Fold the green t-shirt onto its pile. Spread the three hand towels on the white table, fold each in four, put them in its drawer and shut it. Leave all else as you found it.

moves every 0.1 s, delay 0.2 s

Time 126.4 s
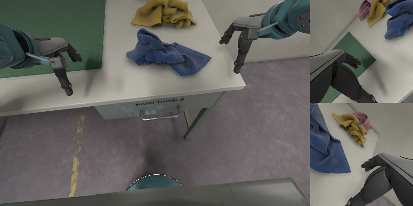C562 R555576330500600500492500600096t515488623i521606624m504606625e616559276 L443578313500600500509500400096t515512623i521394624m504394625e379551263 E496562

hold
E502490
E506465
E511434
E514411
E515408
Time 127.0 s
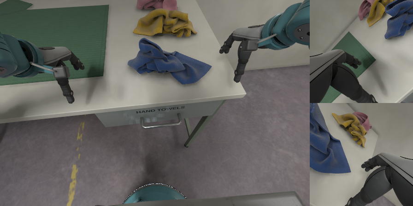C557 R556577328500600500493500600096t515488623i521606624m504606625e617561273 L444580312500600500507500400096t515512623i521394624m504394625e380553263 E496557

E512428
hold
hold
hold
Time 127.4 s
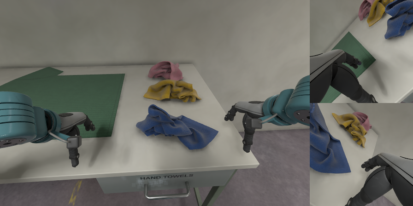C537 R562585320500600500499500600096t515488623i521606624m504606625e619569262 L449587311500600500501500400096t515512623i521394624m504394625e382561266 E500537

hold
hold
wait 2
E506500
E528500
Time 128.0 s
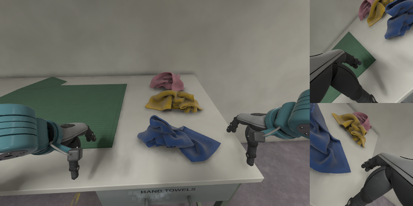C535 R563586319500600500500500600096t515488623i521606624m504606625e619570261 L449588312500600500501500400096t515512623i521394624m504394625e382562267 E500534

E561500
E594500
E615500
E620500
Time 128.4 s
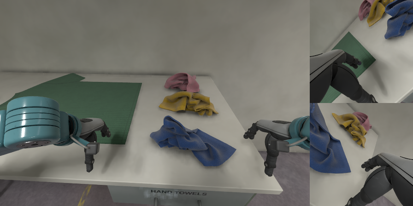C535 R576586309500600500515500599096t515488623i521606624m504606625e623570242 L463588318500600500486500401096t515512623i521394624m504394625e390562284 E509534

E607500
E578500
hold
hold
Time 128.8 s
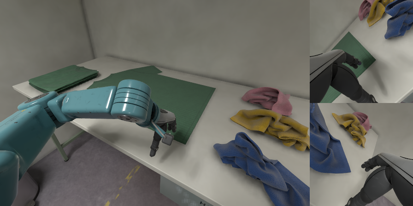C535 R606586263500600500560500580096t515488623i521606624m504606625e616570182 L511588325500600500440500420096t515512623i521394624m504394625e430562329 E537534

hold
hold
hold
hold
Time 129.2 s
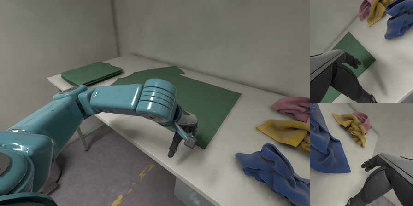C535 R609586252500600500568500573096t515488623i521606624m504606625e611570170 L521588323500600500433500426096t515512623i521394624m504394625e441562336 E543534

hold
E507501
E528506
E561513
E592520
E612524
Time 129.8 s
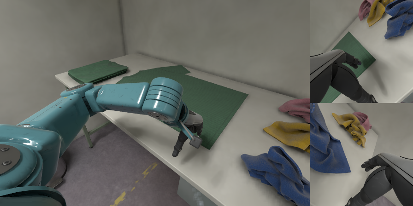C535 R611586245500600500573500569096t515488623i521606624m504606625e607569163 L527588322500600500428500431096t515512623i521394624m504394625e448561340 E547535

E614524
E598521
E567514
hold
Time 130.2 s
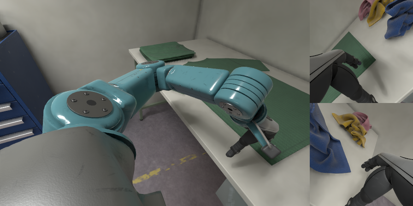C541 R607584194500600500596500529096t515488623i521606624m504606625e568567123 L567586300500600500405500470096t515512623i521394624m504394625e505559351 E573541

hold
hold
hold
hold
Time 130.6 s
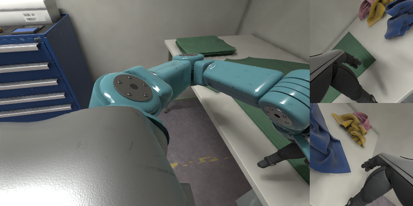C543 R600583176500600500599500512096t515488623i521606624m504606625e549566113 L579585288500600500401500487096t515512623i521394624m504394625e526558349 E583543

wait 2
R500498500 L500498500
R500494500e498490498 L500494500e499499498
R499488500e496482497 L499488500e497496496
R499483500e495477497 L499484500e495491496
R499480500500500499500e495475499 L499480500500500499500e495487496
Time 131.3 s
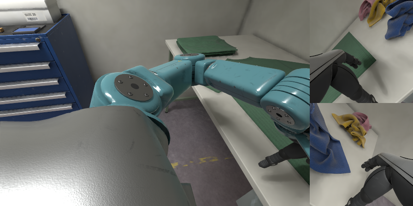C543 R600582176500600500599500512096t515488623i521606624m504606625e549565113 L579584288500600500401500487096t515512623i521394624m504394625e526558349 E583543

R500476500e495473499 L500477500e496484495
R500474500e496473500 L500474500e497482495
R500477500e496475501 L500477500e496482495
R500478500e495476501 L500478500e496482495
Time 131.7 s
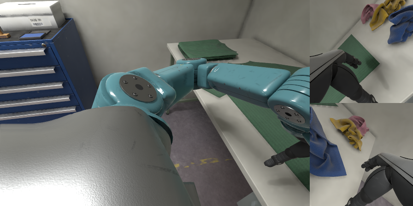C543 R604581177501600500599499512096t515488623i521606624m504606625e551563113 L583584288501600500401501487096t515512623i521394624m504394625e528561347 E583543

R500478500e495476501 L500478500e495482496
R500478500e495475501 L499478500e495481496
R500480500e495476500 L500480500e495481496
R500480500e495477500 L500480500e496481496
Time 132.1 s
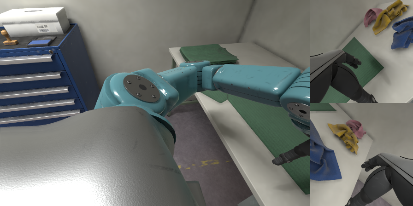C543 R608580177501600500599499512096t515488623i521606624m504606625e554561114 L587583289501600500401501488096t515512623i521394624m504394625e531563346 E583543

R500480500e495478501 L500480500e496482496
R500480500e495477501 L500480500e495482496
R500480500e495476501 L500479500e495480496
R500478500e496475501 L500478500e496479496
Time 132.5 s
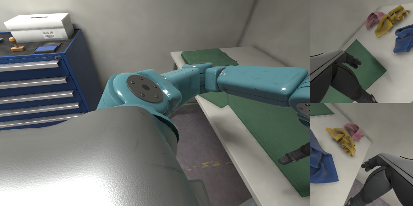C543 R612581178501600500599499512096t515488623i521606624m504606625e556560114 L591583289501600500401501488096t515512623i521394624m504394625e533564345 E583543

R500479500e496476501 L500480500e496480497
R500479500e496477501 L500480500e497481496
R500480500e496478501 L500480500e497482496
R500480500e496478501 L500480500e497482496
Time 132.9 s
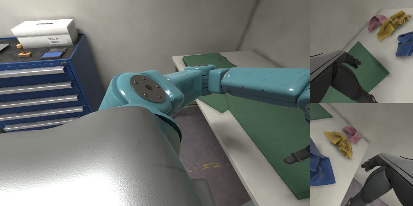C543 R616581178501600500599499512096t515488623i521606624m504606625e558559115 L595583290501600500401501488096t515512623i521394624m504394625e535565344 E583543

R500480500e497477501 L500480500e497482496
R500482500e497478501 L501481500e497482497
R500482500e497479501 L501482500e497483497
R501481500e497479501 L500481500e497483496
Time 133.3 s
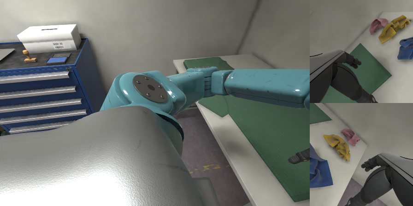C543 R619581178501600500599499512096t515488623i521606624m504606625e560558116 L598584290501600500401501488096t515512623i521394624m504394625e537566343 E583543

R501481500e497477501 L500481500e497483496
R500480500500500501500e497477501 L500480501e497482496
R500480500e497477501 L500480501e497483496
R500482500e497477500 L500482500e497484495
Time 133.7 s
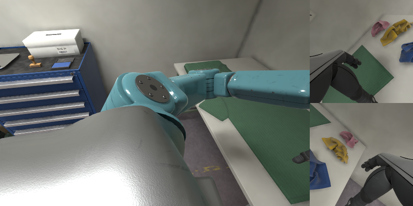C543 R622582179501600500599499512096t515488623i521606624m504606625e561558117 L601584290501600500401501488096t515512623i521394624m504394625e538567342 E583543

R500487500e496479500 L500487500500500501500e496486496
R501491500e497485499 L501492500e498492496
Re499493499 L501496500e499499497
hold
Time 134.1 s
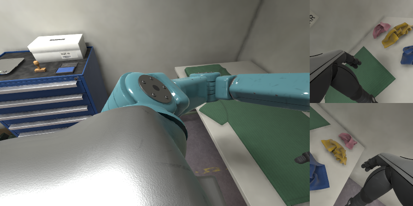C543 R625584179500600500599500512096t515488623i521606624m504606625e562557117 L603586291500600500401500488096t515512623i521394624m504394625e539569340 E583543

hold
hold
hold
B499503500
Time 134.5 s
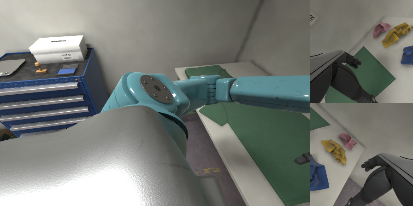C543 R625584179500600500599500512096t515488623i521606624m504606625e562557117 L604587291500600500401500488096t515512623i521394624m504394625e539571340 E583543

B498510501
B496518502
B494527502
R499499502 B492534502
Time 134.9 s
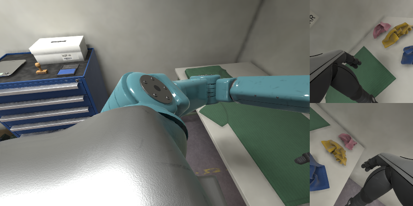C543 R625584179500600500599500512096t515488623i521606624m504606625e562557119 L604586291500600500401500488096t515512623i521394624m504394625e539571341 E583543

B491541503
B490547504
B488553504
B487558505
